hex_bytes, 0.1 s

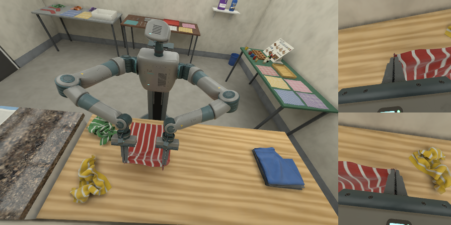R -182 785 249, -1 88 -47, -100 2 6, 3. L 54 786 244, -5 88 -46, -100 -1 7, 3. Base. Camera 1752, 8 77 63, 99 -11 0

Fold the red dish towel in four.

8027FB7EA7F48067FAFFE7FE8037F180B8207F7FFF800800800
